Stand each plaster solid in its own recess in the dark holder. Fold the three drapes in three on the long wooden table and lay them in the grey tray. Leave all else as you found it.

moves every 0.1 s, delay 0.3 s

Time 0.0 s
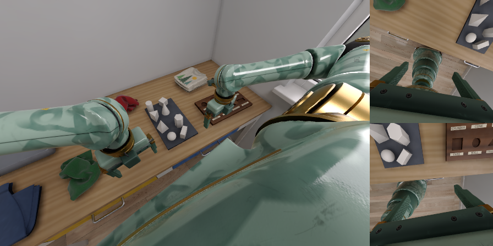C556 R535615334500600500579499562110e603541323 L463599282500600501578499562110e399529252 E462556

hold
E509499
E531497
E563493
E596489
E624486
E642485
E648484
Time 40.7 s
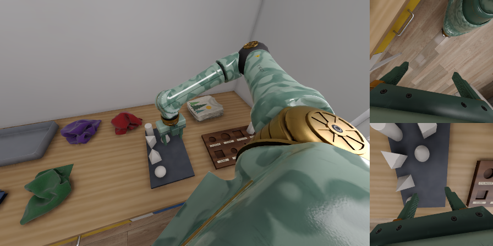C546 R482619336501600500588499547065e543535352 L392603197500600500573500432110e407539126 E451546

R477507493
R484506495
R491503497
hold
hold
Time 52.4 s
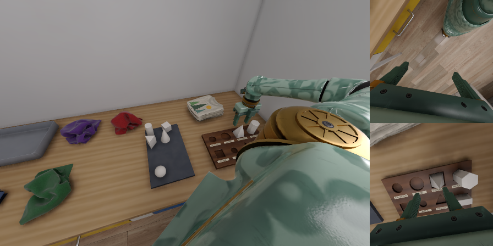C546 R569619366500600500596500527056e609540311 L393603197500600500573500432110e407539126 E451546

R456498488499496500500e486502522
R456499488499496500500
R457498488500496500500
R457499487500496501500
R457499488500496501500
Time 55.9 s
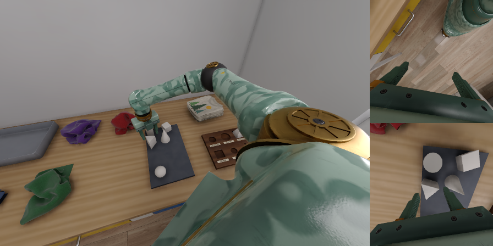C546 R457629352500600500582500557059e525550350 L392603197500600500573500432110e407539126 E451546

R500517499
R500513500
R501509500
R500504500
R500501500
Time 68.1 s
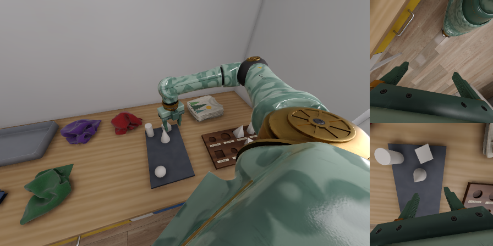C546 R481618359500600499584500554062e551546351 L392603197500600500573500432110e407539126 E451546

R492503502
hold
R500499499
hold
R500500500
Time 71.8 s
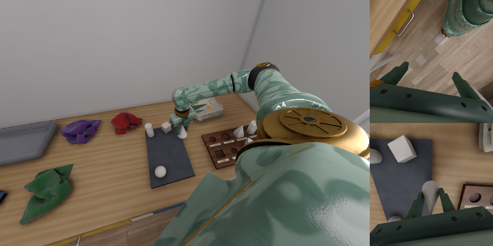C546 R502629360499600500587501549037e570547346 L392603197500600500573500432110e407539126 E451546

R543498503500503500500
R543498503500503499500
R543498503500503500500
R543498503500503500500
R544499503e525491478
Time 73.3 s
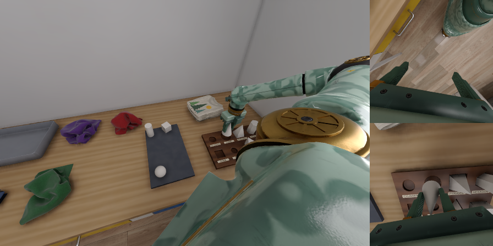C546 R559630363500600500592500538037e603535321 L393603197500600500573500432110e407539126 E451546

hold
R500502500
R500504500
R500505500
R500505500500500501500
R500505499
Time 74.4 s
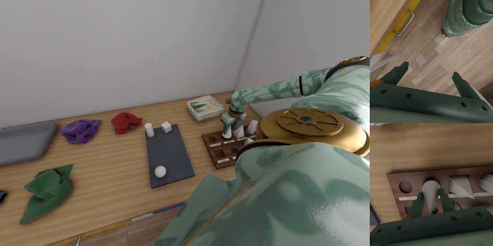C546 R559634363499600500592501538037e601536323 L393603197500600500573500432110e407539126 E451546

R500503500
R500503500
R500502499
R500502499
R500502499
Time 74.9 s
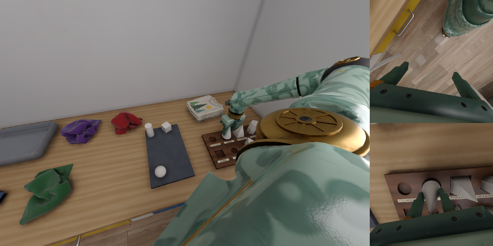C546 R559636364499600500592501538037e601536324 L393603197500600500573500432110e407539126 E451546

R500503500
R501503500
R501502500
R500502500
R500502500
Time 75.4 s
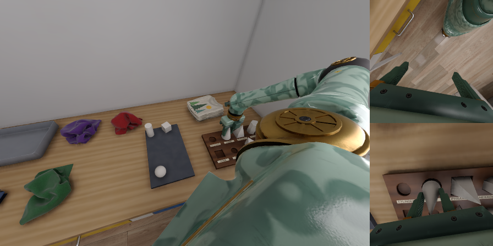C546 R559638363499600500592501538037e600537325 L393603197500600500573500432110e407539126 E451546

R500499500
hold
hold
hold
hold
hold
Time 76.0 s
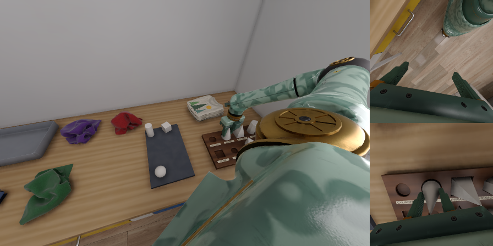C546 R560638363499600500592501538037e600537325 L393603197500600500573500432110e407539126 E451546

R500500500500500500517
R500500499
R500500499
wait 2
R500491500
R500480500
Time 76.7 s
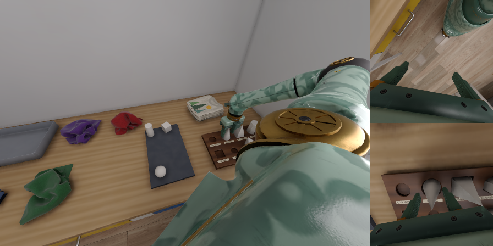C546 R559638363499600500592501538054e600537325 L393603197500600500573500432110e407539126 E451546

R500467500
R498460499
R490464497
R479473494500499500500
R468483490
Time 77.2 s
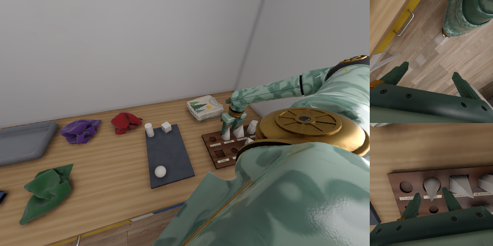C546 R559628363499600500592501538054e604533320 L393603197500600500573500432110e407539126 E451546

R461491486500498500500
R458496482e486509518
R459499480499498500500e483512520
R460501478499498500500e483513520
R460503476500498500500e479511520
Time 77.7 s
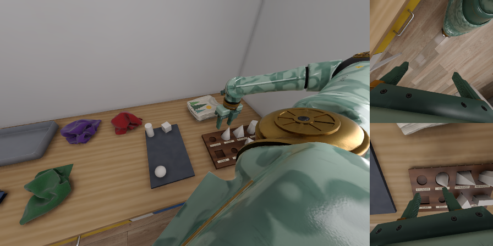C546 R545618358499600500592501540054e601534324 L393603197500600500573500432110e407539126 E451546

R460503476500498500500
R461503476
R461502477500498500500
R460502476
R461503475500498500500
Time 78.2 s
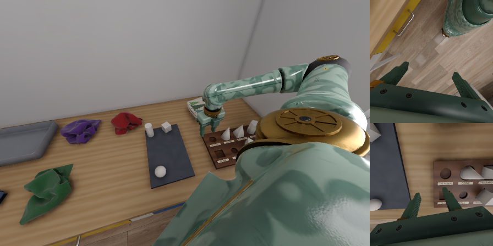C546 R523619347500600500590500543054e589540335 L393603197500600500573500432110e407539126 E451546

R462504475500498500505
R463504474
R464505472500498501505
R465505471e456512512
R465505471499498500504
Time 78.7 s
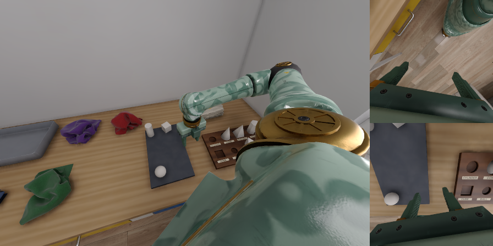C546 R503621334500600500589499546059e570549346 L393603197500600500573500432110e407539126 E451546

R465506472
R466508472500498500500
R471510475
R476511479
R483510485
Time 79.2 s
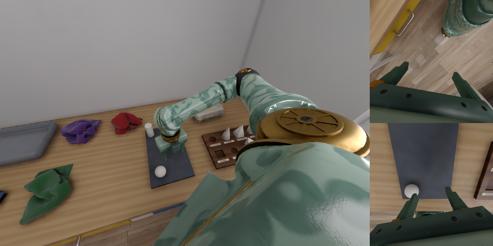C546 R484624319501600500588500548068e545556350 L393603197500600500573500432110e407539126 E451546

R488507489
R494504494
R498501498
hold
hold
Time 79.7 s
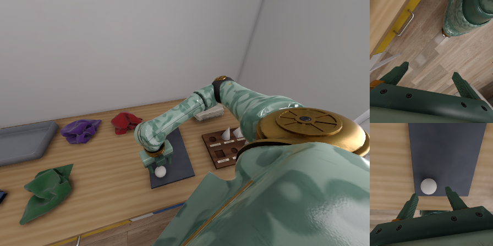C546 R474629311501600500587499549068e533561349 L393603197500600500573500432110e407539126 E451546

hold
R500504500
R499509500500500501500
R499514500
R499518500
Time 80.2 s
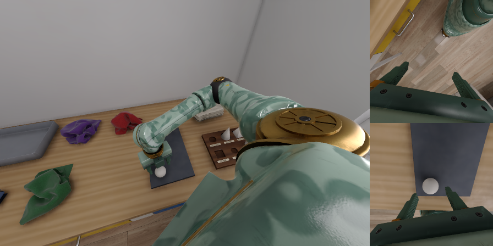C546 R473630311500600500587500549068e533561349 L393603197500600500573500432110e407539126 E451546

R500520500
R500520500
R500515499
R500509499
R500504500
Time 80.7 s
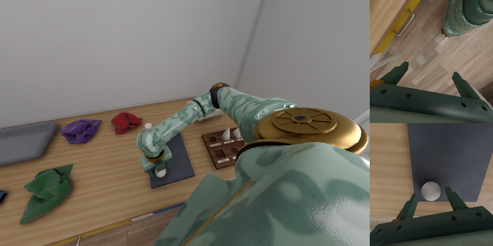C546 R473639311500600500587500549068e533566347 L393603197500600500573500432110e407539126 E451546

hold
hold
R501499500500500500472
hold
hold
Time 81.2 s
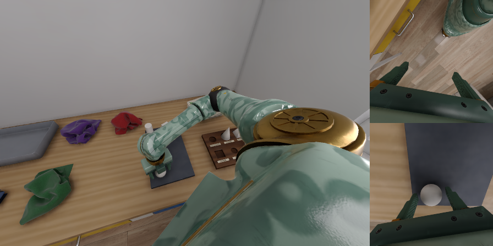C546 R473642311500600500587500549068e533568346 L393603197500600500573500432110e407539126 E451546

hold
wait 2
R501491501
R503482502
R511477508500501500500
R521478515
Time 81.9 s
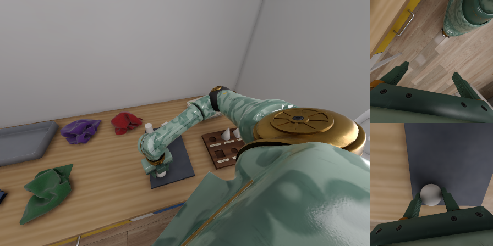C546 R473641311500600500587500549049e533567347 L393603197500600500573500432110e407539126 E451546

R529485521499502500500
R534493524500504500500
R536498526500505500500
R536499526500504499500
R536500526500504499500
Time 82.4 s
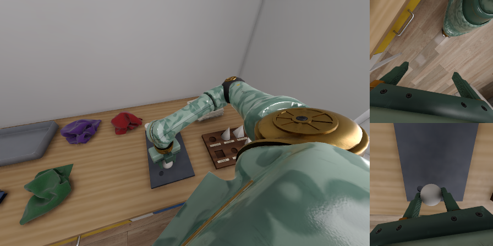C546 R484632319499600500589501546049e548559349 L393603197500600500573500432110e407539126 E451546

R537500524500504500500
R540500520500504500500
R542499516500504500500
R543500513500505500500
R543500512500505500500
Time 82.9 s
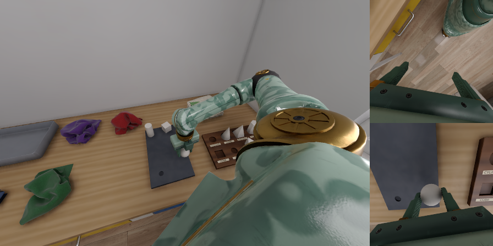C546 R504632332499600500592501539049e571552345 L393603197500600500573500432110e407539126 E451546

R543500512500504499500
R543499512500504499500
R544499510500504499500
R544499507500505500500
R545498504500505500500e527480472
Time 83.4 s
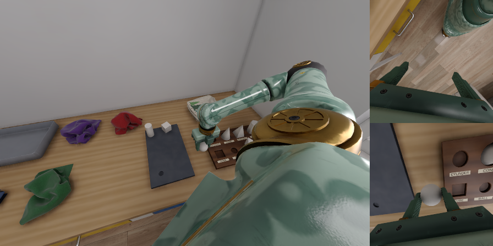C546 R527632338500600500595501532049e590541335 L393603197500600500573500432110e407539126 E451546

R545497501500504500500e524480471
R544497499500504500500e520480472
R544498498500504499500e517481473
R539500499500503499500
R532503499500502500500
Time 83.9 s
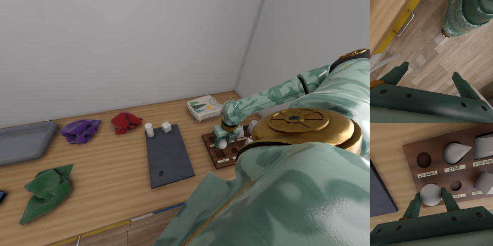C546 R550631340499600500597501524049e603530320 L393603197500600500573500432110e407539126 E451546

R522505500500501500500
R513506500
R506504499
hold
R500500500
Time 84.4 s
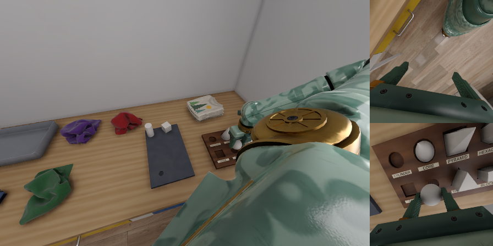C546 R565633340499600500598501521049e607525313 L393603197500600500573500432110e407539126 E451546

hold
hold
R500502500
R500504501
R500505502
R500505501
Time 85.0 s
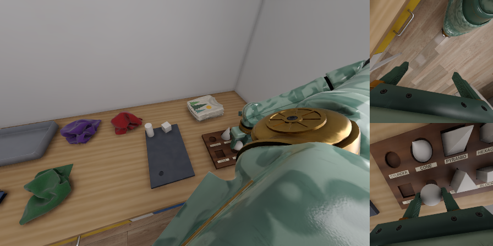C546 R566633340500600500598500521049e607525313 L393603197500600500573500432110e407539126 E451546

R500504501501500500500
R500504500
R500504500
R500505500
R500504500
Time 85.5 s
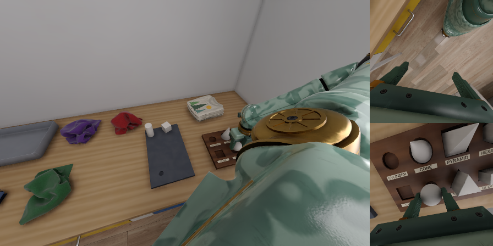C546 R565636340500600501598500521049e606527315 L393603197500600500573500432110e407539126 E451546

R500503500
R501503500
R500503499
R500502500
R500502500
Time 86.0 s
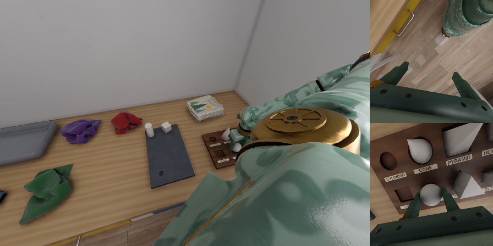C546 R566639340500600501598500521049e605528317 L393603197500600500573500432110e407539126 E451546

R500502500
R500503499
R500503499
R500502500
R500502500
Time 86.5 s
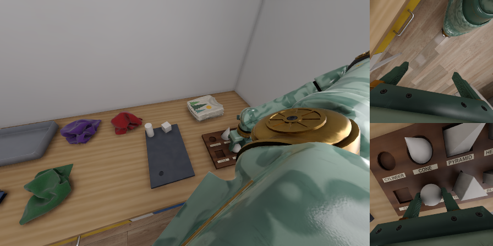C546 R565640340500600501598500521049e605529318 L393603197500600500573500432110e407539126 E451546

R500502500
R500502500
R500502500
hold
hold
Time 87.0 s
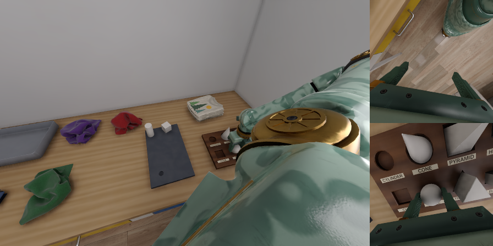C546 R565642340500600501598500521049e604529319 L393603197500600500573500432110e407539126 E451546

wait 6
R500500499500500500511
hold
hold
hold
hold
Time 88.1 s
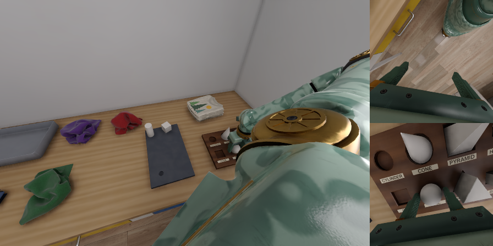C546 R565642340500600501598500521060e604529319 L393603197500600500573500432110e407539126 E451546

hold
R500490500
R500480500
R497470500
R490466499499499500500
R477470497499497500500
R465479496500496500500
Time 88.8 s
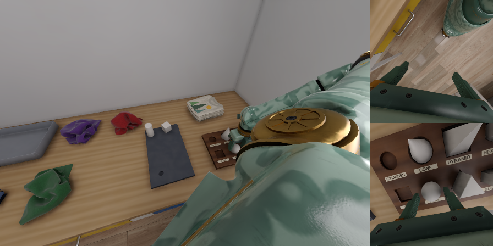C546 R565635340500600501598500521060e606525315 L393603197500600500573500432110e407539126 E451546

R458486498500495500500e492512517
R456489502500495500500e489518522
R455491507500495500500
R456493511500495500500
R456494514500495500500
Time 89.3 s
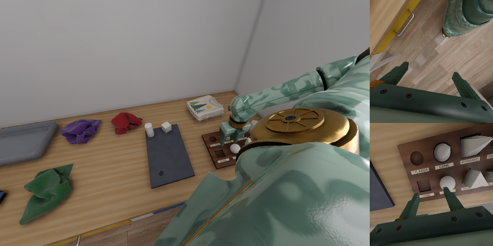C546 R547624340500600500596500528060e603527319 L393603197500600500573500432110e407539126 E451546

R455494514500495500500
R455493513500495501500
R456494513500495501500
R456496513500495500500
R455497514500495500500
